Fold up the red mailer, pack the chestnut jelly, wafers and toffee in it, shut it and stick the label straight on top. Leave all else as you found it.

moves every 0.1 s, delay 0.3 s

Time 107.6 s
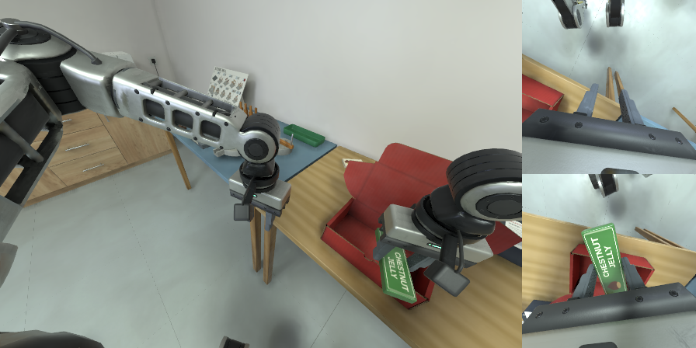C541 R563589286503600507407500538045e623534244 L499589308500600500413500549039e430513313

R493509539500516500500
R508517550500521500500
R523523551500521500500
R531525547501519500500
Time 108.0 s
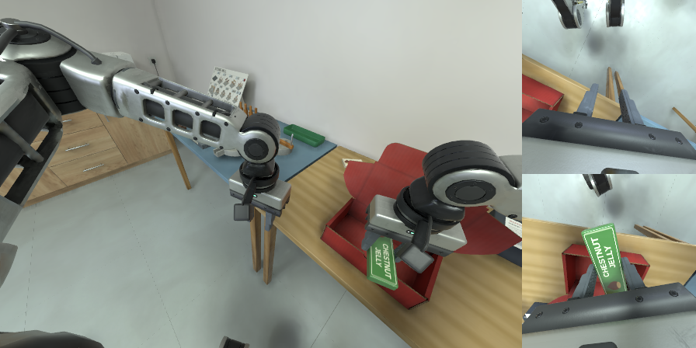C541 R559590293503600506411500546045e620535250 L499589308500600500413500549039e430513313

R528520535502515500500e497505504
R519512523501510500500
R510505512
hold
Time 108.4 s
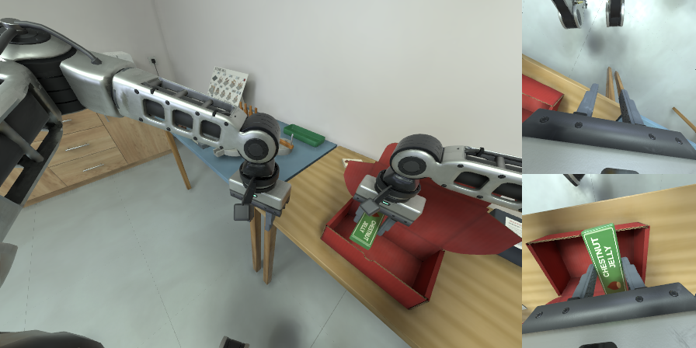C541 R569600314505600504429501571045e615539258 L499589308500600500413500549039e430513313

hold
hold
hold
R501507500500501500500
R502517501
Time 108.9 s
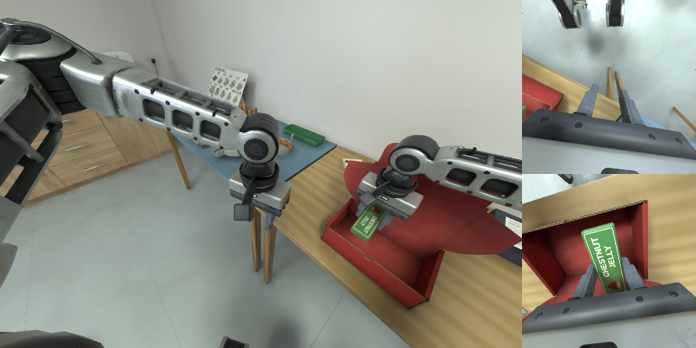C541 R573602318505600504434500575045e614540259 L499589308500600500413500549039e430513314

R502527501
R501533500
R500537499
R500535500
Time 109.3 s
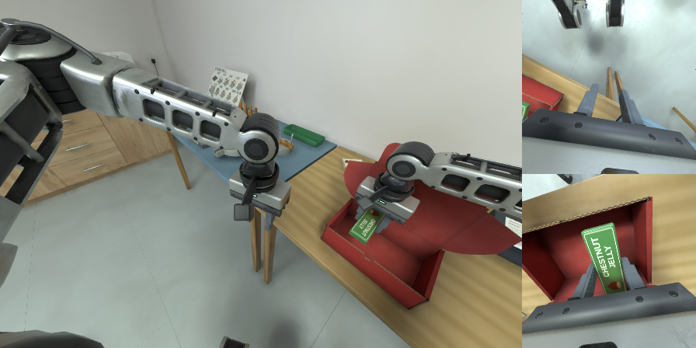C541 R573607319505600504434500576045e614541259 L499589308500600500413500549039e430513314

R500526500
R500515500
R500506500
R500501500
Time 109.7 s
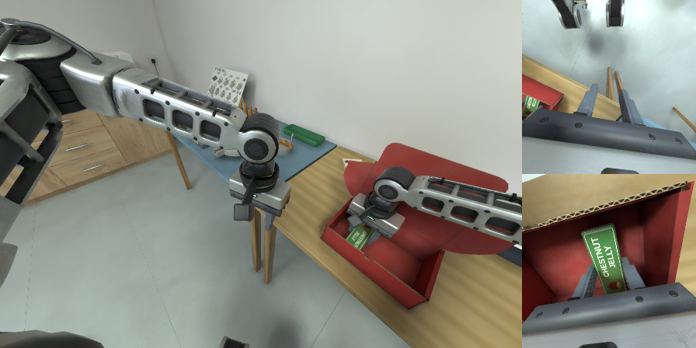C541 R573624318505600504434500575045e612550260 L499589308500600500413500549039e430513313

hold
R500500500500500500512
hold
hold
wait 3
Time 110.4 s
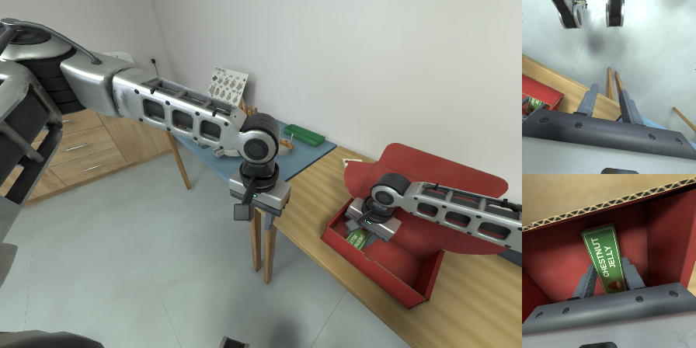C541 R573625318505600505434500575045e612550260 L499589308500600500413500549039e430513314

R500498500
R500491500e502492500
R500482500
R500470500
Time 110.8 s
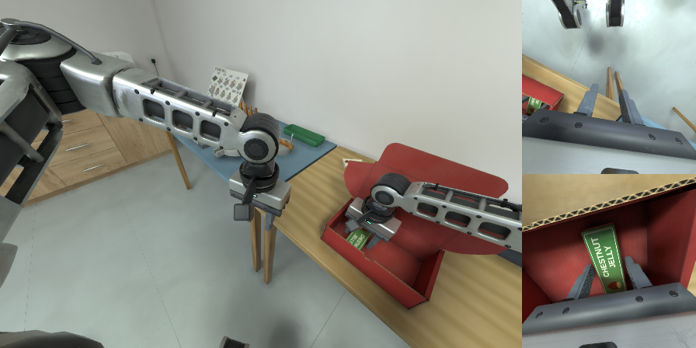C541 R573625318505600504434500575057e612550260 L499589308500600500413500549039e430513314

R500461500
R500456500
R502455496500501500500
R516466477499510499500
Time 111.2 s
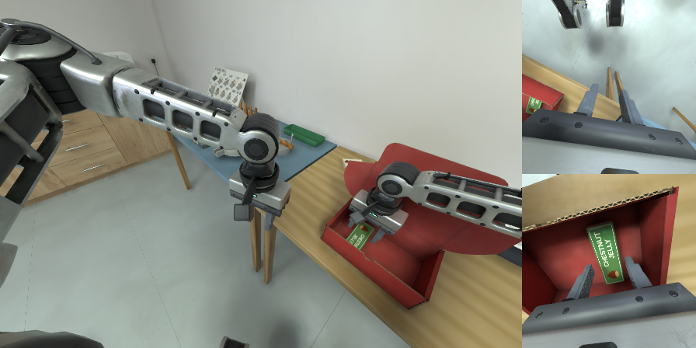C541 R573615318505600505434500575057e613546260 L499589308500600500413500549039e430513313

R531480456499519498529e524486460
R538486445499523498500
R538487443499524498500
R537487444499525498500
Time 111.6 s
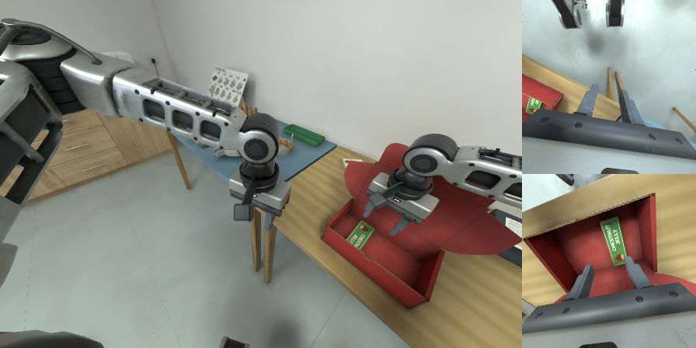C541 R578599312507600504442501582057e617539255 L499589308500600500413500549039e430513313

R538487444498525497500
R538487444498524497500
R538487444499524498500
R538487444499525498500
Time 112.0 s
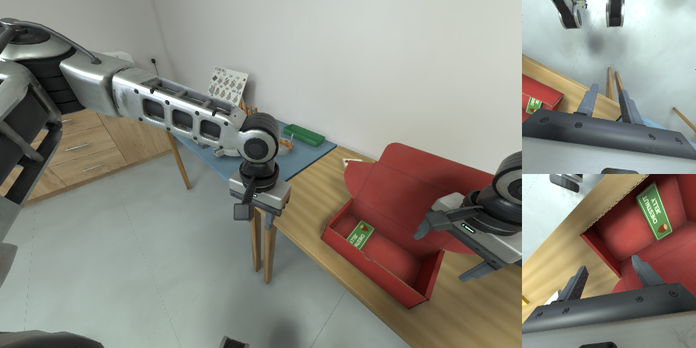C541 R594593287510599500475502597086e627536230 L499589308500600500413500549039e430513313

R538488444498525498500
R539492444498524498500
R540498445498524497500e476503444 Le500499500
R542507446498525497500e474504452
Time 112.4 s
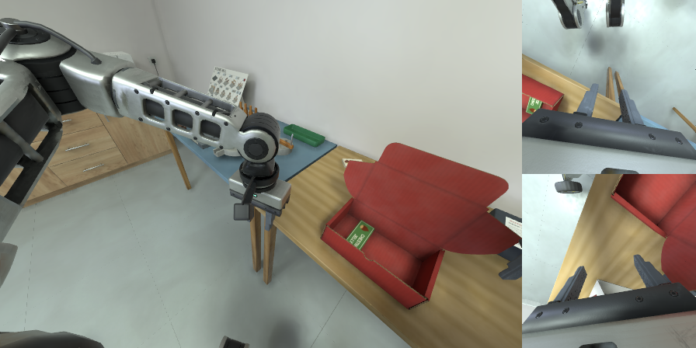C541 R612586260513599494516504599086e624534194 L499589308500600500413500549039e430513314

R542514448499525498500e473501459
R543517449499524497500e477498467
R542518450499524497500e481498476
R542519451499524497500e485499482
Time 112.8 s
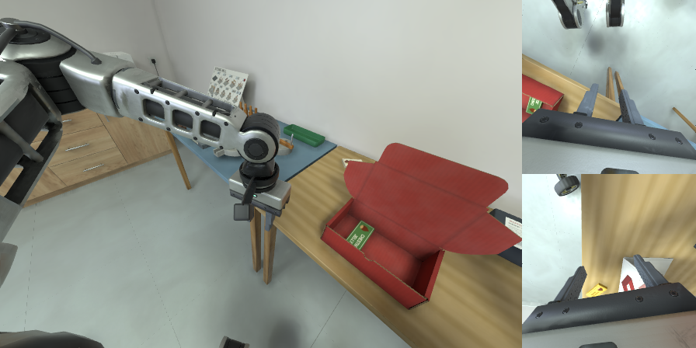C541 R628587239512599488547505588086e616535176 L499589308500600500413500549039e430513313

R543520451499524497500e490500488
R542520451499523497500e494502493
R542519451499523497500e498504498 Le500500500
R542519452499524497500e503504503
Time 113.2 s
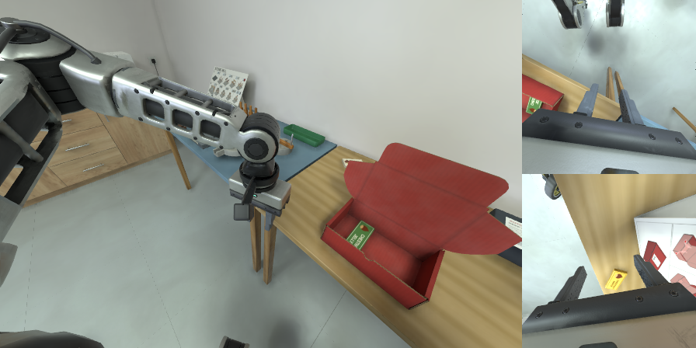C541 R646595217510598483575504565086e606534164 L499589308500600500413500549039e430513313

R541519454499523497500e506505507
R534516462499518498500e507506508
R524511473499513498500
R513505487499507498500
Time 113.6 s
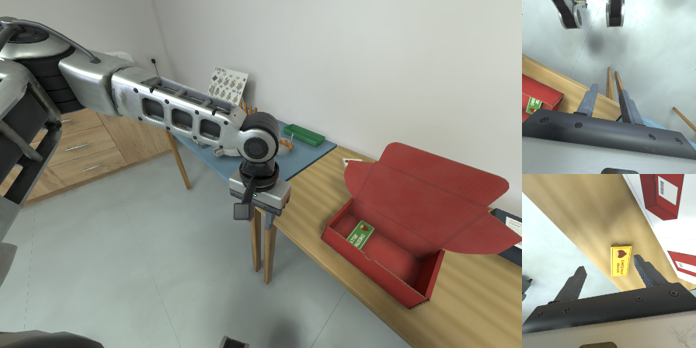C541 R666605193506597477595501530086e606536164 L499589308500600500413500549039e430513313

R505501498500502499500
R501500501
hold
hold
